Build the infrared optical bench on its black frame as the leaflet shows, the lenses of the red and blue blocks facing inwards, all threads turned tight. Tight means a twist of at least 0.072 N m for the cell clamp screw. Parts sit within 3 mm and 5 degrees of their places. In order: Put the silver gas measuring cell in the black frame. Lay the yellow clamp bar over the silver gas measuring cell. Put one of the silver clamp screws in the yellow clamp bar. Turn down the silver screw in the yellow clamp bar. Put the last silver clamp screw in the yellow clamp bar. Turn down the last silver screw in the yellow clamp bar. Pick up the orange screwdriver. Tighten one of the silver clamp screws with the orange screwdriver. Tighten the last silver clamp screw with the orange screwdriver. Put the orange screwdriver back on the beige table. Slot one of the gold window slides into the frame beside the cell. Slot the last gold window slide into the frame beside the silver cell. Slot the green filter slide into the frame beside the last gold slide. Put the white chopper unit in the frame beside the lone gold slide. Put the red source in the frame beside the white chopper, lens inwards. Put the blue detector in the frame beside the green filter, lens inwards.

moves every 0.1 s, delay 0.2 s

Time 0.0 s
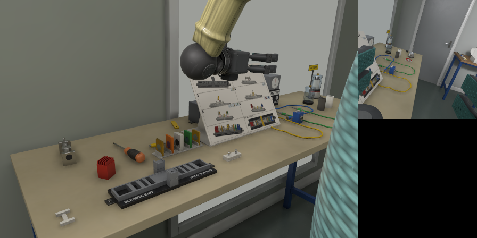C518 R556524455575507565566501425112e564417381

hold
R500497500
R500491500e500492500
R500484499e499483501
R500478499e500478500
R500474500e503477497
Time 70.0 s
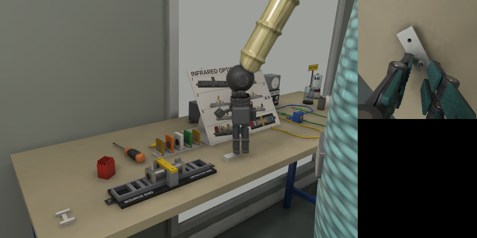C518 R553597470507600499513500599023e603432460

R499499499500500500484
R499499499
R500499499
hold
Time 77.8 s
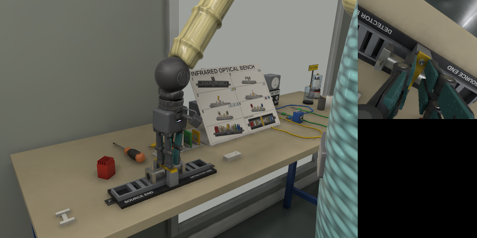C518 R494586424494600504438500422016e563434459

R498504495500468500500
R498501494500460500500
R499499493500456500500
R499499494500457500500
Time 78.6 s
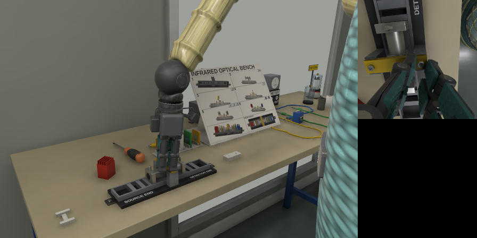C518 R494587421493600498528500404016e563437460

hold
hold
R499502500499500500491
hold
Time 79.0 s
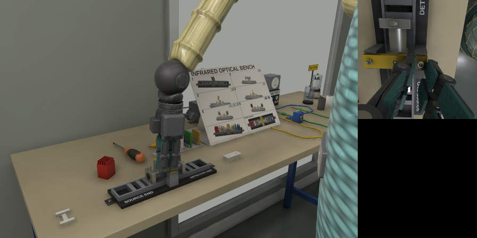C518 R494587420494600498536500407016e563437460

R500502499
hold
R500501500500503501500
R499500501500513501500
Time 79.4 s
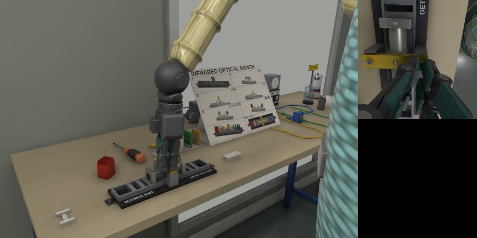C518 R494588420494600498536500407008e563437460

R499499503500525500500
R499499504500536500500
R500499505500544501500
R501499506500548501500
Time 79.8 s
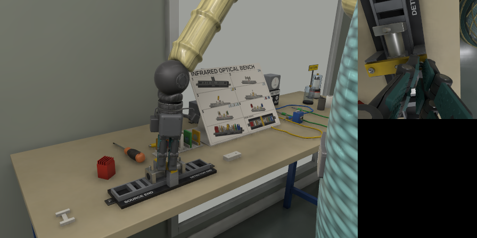C518 R493588421494600499511500401008e562436460

R502499506500548500500
R503499505500549500500
R504499504501549501500
R505499504501549501500
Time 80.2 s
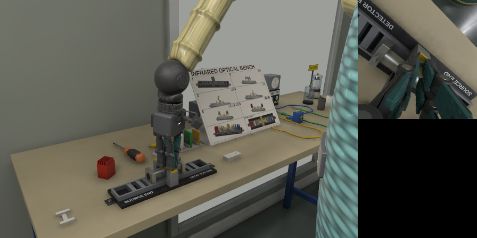C518 R494588424495600504443500418008e561435458

R506499503500551500500
R507499502500552500500
R507499500500552500500
R507499499500553500500
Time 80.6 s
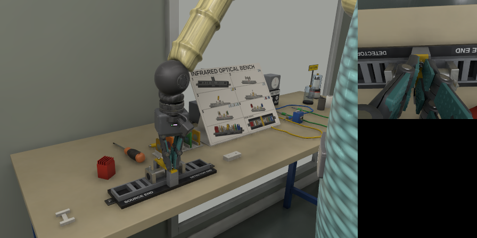C518 R496588425499600507402500480008e561435458

R507499497500554500500
R506499496500553500500
R505499495500554500500
R505499494500554499500
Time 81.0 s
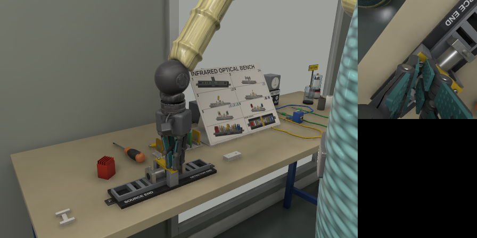C518 R499588425503600505418500557008e560434458

R503499493500553499500
R502499493500554500500
R501499492500554500500
R499499492500554500500e489490489
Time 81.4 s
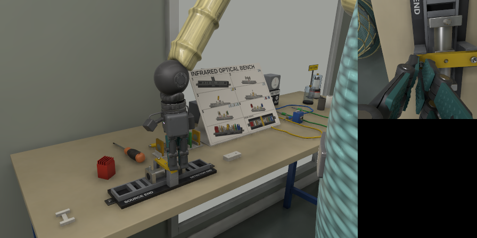C518 R501588422507600501485500599008e559433456

R498499493500554500500e486487486
R496499493500553500500e485487486
R495499494500553500500e483486483
R494499495500554500500e479484478
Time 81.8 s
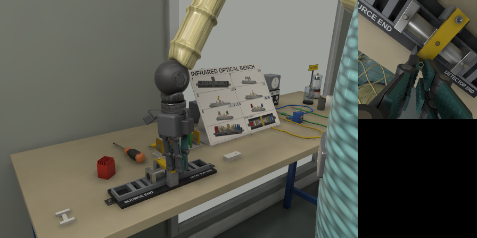C518 R500588419505600496562500579008e554429452

R494500496500554500500e475482474
R494500498500551500500e473482471
R495500499500542500500e476486473
R496500499500530500500e481490479
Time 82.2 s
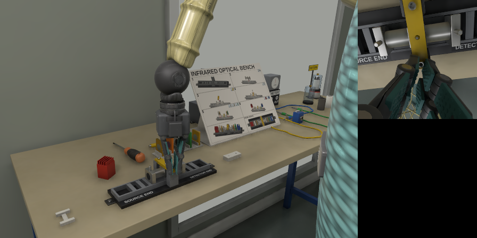C518 R498588418500600493600500509008e545422443

R498500499500514500500e489495489
hold
hold
R499499498500500500507
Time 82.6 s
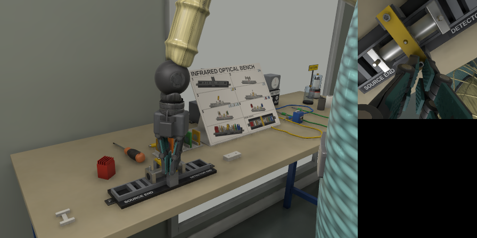C518 R496588418498600494596500473008e538417434

hold
hold
R501500500
R502501501499496500500
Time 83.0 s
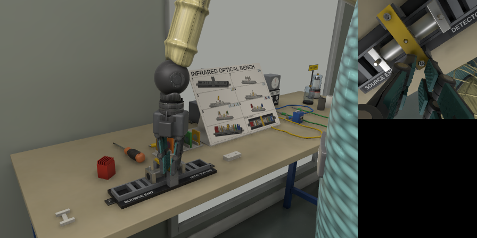C518 R496587418498600494596501473015e537417433

R503500500499485500500
R504500499500471500500
R506500500500458499500e522514524
R507500501500450499500e525517527
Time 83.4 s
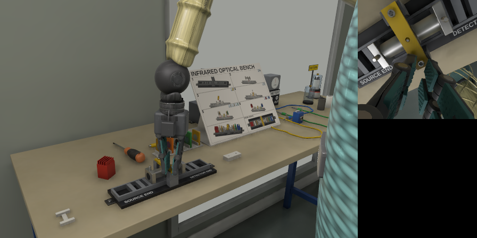C518 R497587418499600493599500489015e540419437

R506500502500447500500e526519527
R506500503500446500500e523518524
R505500505500447500500e518515519
R504500505500446500500e514513514
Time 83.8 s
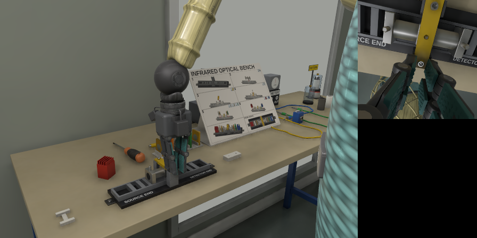C518 R500587419504600494580500560015e551426448

R503500506500446500500e512511511
R501500506500446500500
R499501507500446500500
R498500507500446500500
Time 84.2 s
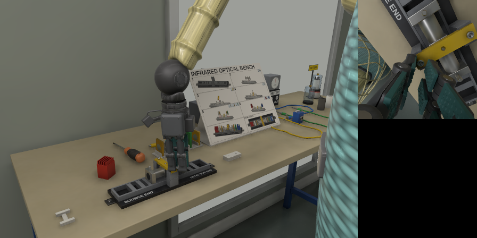C518 R501587421507600499511500599015e558431455

R497500506500446499500
R496500505500445499500
R494500504500446500500
R493500503500446500500
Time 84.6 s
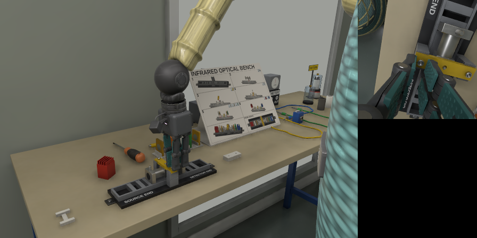C518 R500587424505600504434500575015e561434458

R493500502500446500500
R493500500500447500500
R493500498500447500500
R493500497500448500500
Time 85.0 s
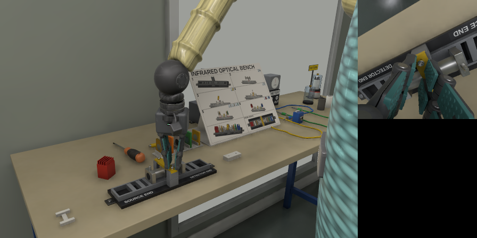C518 R497587426500600507400500503015e562436459

R494500497501449500500
R495500496501450500500
R496500495500451500500
R497500494500453500500
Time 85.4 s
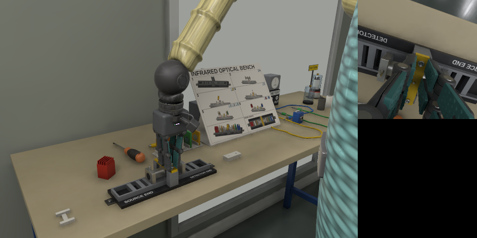C518 R495587424495600505427500432015e562436459

R498500494500458500500
R499500495500464500500
R499500497500476500500
R499500498500490500500
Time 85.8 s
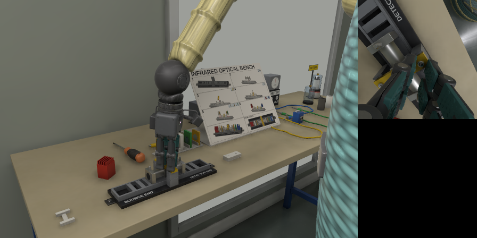C518 R493587422493600501485500401015e562436459

R500500499
hold
R500500500500500500491
hold
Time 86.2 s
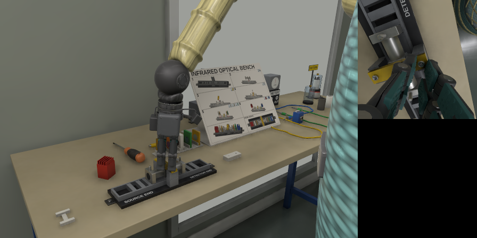C518 R493587422493600500500500400015e562436459

hold
hold
hold
R500500501500508500500
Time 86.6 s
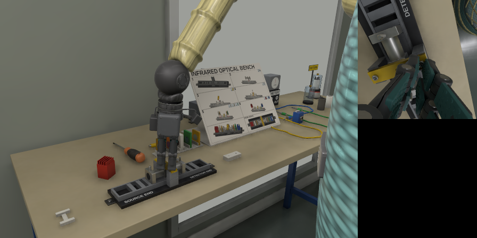C518 R493587422493600500500500400008e562436459

R500500503500520500500
R501500504500532500500
R502500505500541500500
R503500505500547500500
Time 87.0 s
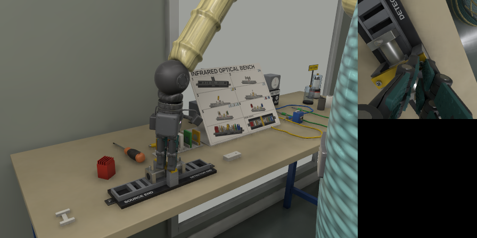C518 R493588422493600501479500402008e562436459

R504500505501549500500e499500500
R505500504501549500500
R506500503500550500500
R507500502500551500500
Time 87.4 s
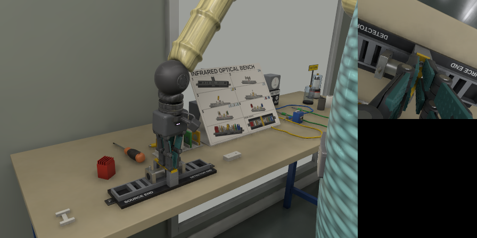C518 R495588425496600506421500439008e561435459

R507500501500551500500
R507500499501552500500
R507500498501553500500
R507500496500554500500
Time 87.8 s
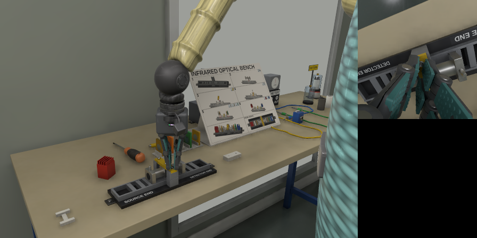C518 R498588425501600506401500512008e562436459

R506500495500555500500
R505500494500554500500
R504500493500554500500
R502500493500554499500
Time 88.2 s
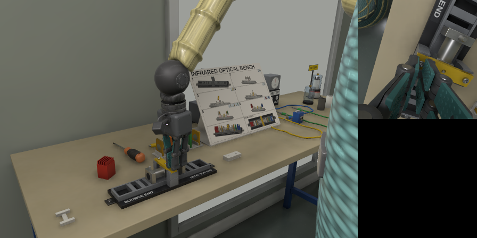C518 R500588424505600504441500581008e561435458

R501500492500554499500e491493493
R499500492500554500500e490491491
R498500493500554500500e490491490
R497500493500555500500e487489488
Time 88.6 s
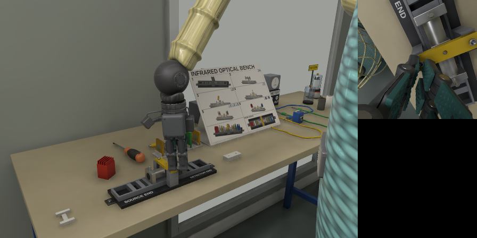C518 R501588421507600499519500598008e559433456

R495500494500554500500e485487486
R494500495500554500500e481485482
R493500496500554500500e478483478
R493500498500555500500e473481472
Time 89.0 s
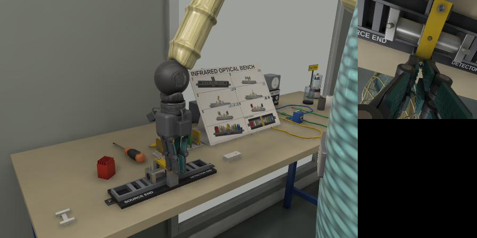C518 R499588418504600494585500553008e553428451

R493500499500554500500e469480467
R493500500500552500500e466481463
R494500501500545500500
R496500501500534500500
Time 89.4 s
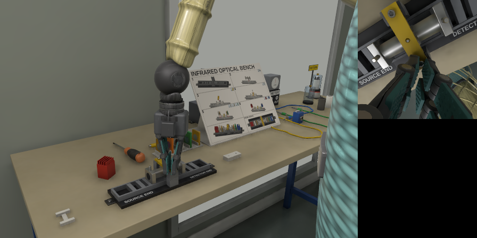C518 R496588418498600493596500473008e542420439

R497500500500520500500
hold
hold
R499500498500499500507
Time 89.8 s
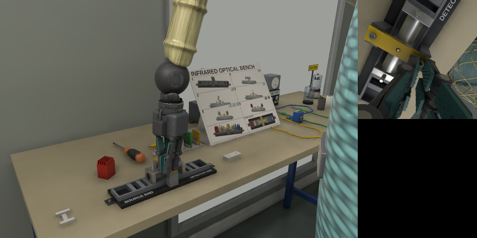C518 R495588419496600494576500435008e533416429

hold
hold
R501501500
R501501500500498500500
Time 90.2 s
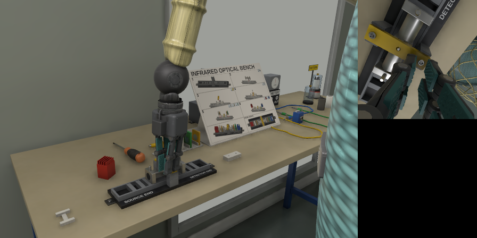C518 R494587418496600495576500435015e533415428

R502500499500488500500
R503500498500476500500
R505500498500462500500
R507500498500451500500
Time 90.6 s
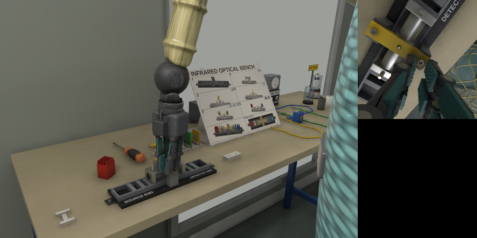C518 R495587418496600494584500446015e534416429

R507500499500447500500
R507500501500446500500
R506500502500446500500
R506500503500446499500
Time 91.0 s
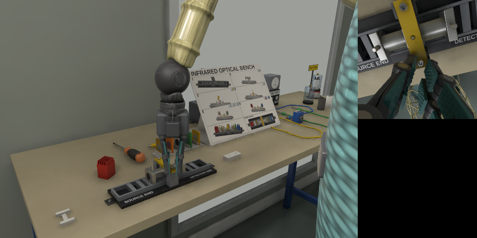C518 R498587418501600493599500515015e546422443

R505500504500446499500e515515516
R505500505500446500500e512512512
R503500505500446500500e510510510
R502500506500446500500e508509508
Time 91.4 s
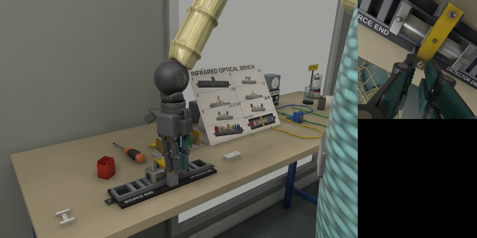C518 R500587420506600496556500583015e556430454

R500500507500446499500
R499500507500446499500
R497500506500445500500
R496501505500446500500
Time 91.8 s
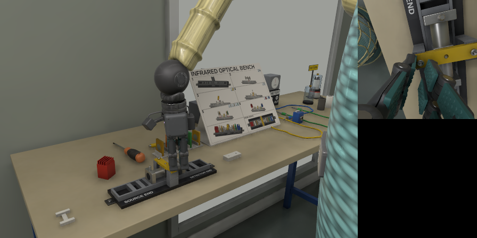C518 R501587423507600502477500597015e560434458

R495501504500446500500
R494500504500446499500
R493500502500447499500
R492500501500447500500
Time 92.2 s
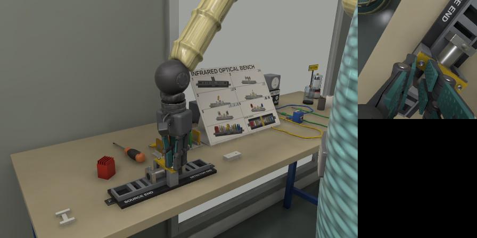C518 R499587425503600506413500549015e562436459

R493500499500448500500
R494500498500449500500
R494500497500449500500
R494500496500450500500
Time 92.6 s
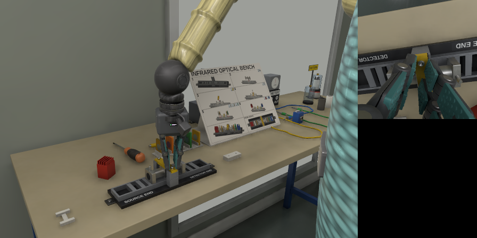C518 R496587425498600507404500472015e562436460

R495500495500451500500
R496500494500452500500
R498500494501455500500
R499500495500462500500
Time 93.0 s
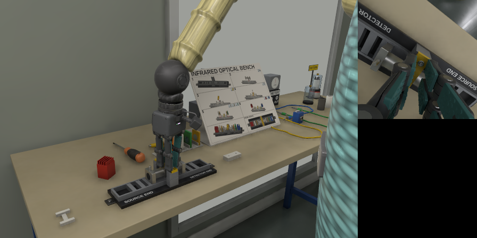C518 R494587424494600503449500414015e562436460

R499500496500471500500
R499500498500485500500
hold
hold
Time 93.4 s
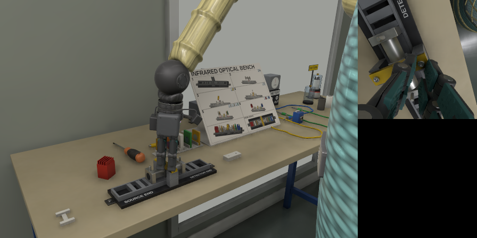C518 R493587422493600500498500400015e563436460

R500500499500500500491
hold
R500500500
hold
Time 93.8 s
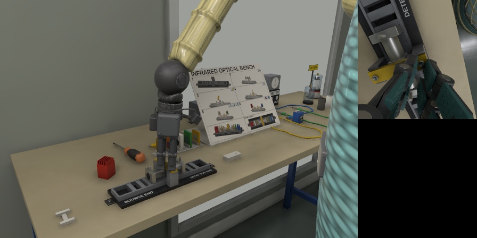C518 R493587422493600500499500400008e562436460

hold
R500500501500509500500
R500500503500522500500e500501500
R501500504501534500500
R502500505501542500500
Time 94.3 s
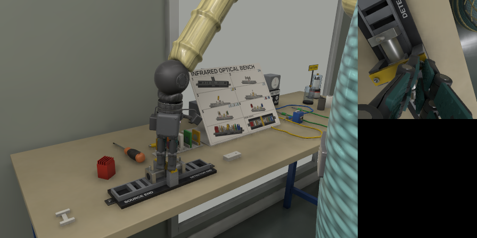C518 R493587422493600500489500401008e562436460

R503500505500546500500
R504500505500548501500e502502502
R505500504500550501500
R506500503500550500500
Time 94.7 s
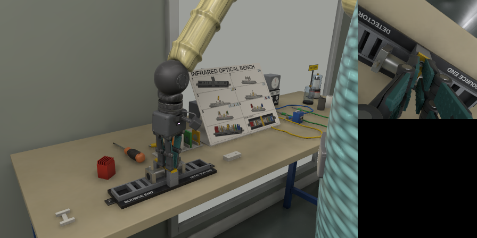C518 R494588424495600504432500427008e562436459

R507500502500551500500
R507500500501552500500
R507500499500552500500
R507500497500553500500
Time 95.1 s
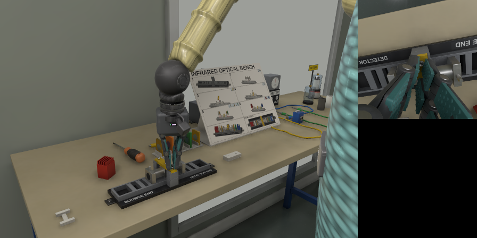C518 R497588425499600507400499495008e563437460

R506500496500554499500
R505500495500554499500
R505500494500555500500
R503500493500555500500
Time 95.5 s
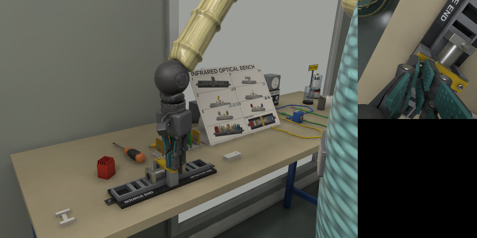C518 R500588424505600505427500569008e562436460

R502500493500554500500
R500500492500554500500
R499500492500554500500
R497500493500554500500
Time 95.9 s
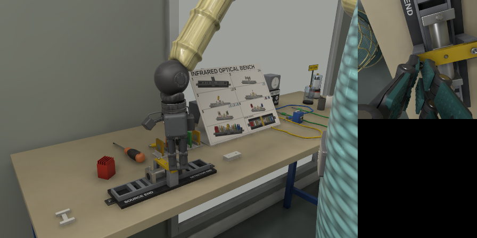C518 R501588422507600500502500600008e561435458

R496500493500554500500e488489488
R495500494500555500500e485486485
R494500495500554500500e483485483
R493500497500554500500e479483480
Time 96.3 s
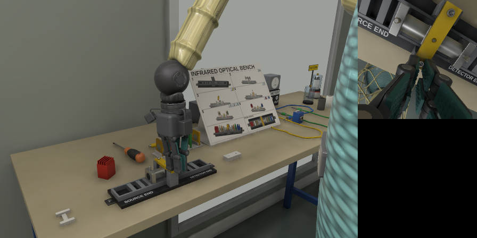C518 R500588419505600495575500566008e557431455

R493500498500554500500
R493500500500554500500
R493500501500552500500
R494500501500544500500
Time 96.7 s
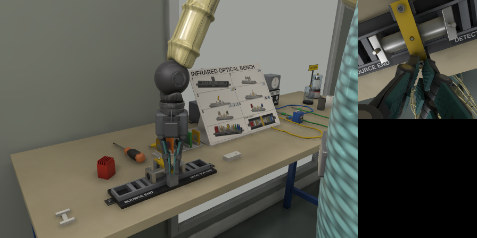C518 R497588418499600493600500490008e548424446

R496500501501533500500
R498500501501518500500
R499500499
R499500499
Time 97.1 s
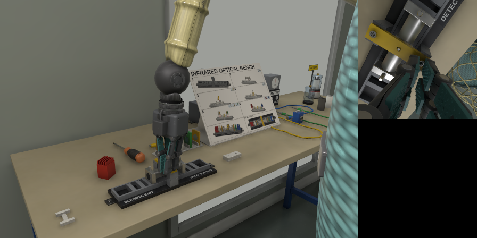C518 R495588419495600495577500436008e536417433

hold
R499500499500499500508
hold
R500500499
